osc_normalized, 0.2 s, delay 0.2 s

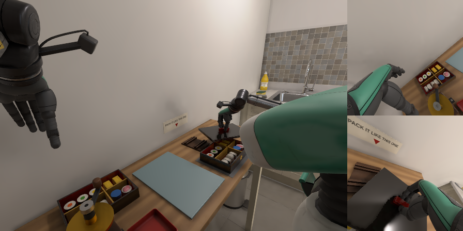R 576 -438 100, 0 -1 -100, 91 -42 0, 12, tips 15 32 124, 24 59 126, 6 60 126, -10 42 58, -22 41 52. L 541 301 348, 1 0 -100, -100 0 -1, 96, tips 15 12 123, 21 -106 124, 4 -106 125, -13 -107 122, -28 -104 102. Camera 130 309 488, 71 -61 -34, -66 -75 -5

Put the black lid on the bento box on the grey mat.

[-0.085, 0.117, -0.002, 0.009, 0.008, 0.230, 1.00, 0.000, 0.000, 0.000, 0.000, 0.000, 0.000, 0.000, 0.000, 0.000, 0.000, 0.000, 0.000, 0.000, 0.000, 0.000, 0.000, 0.000, 0.000, 0.000, 0.000, 0.000, -1.00, 0.000, 0.000, 0.000, 0.000, 0.000, 0.000, 0.000, 0.000, 0.000, 0.000, 0.000, 0.000, 0.000, 0.000, 0.000]
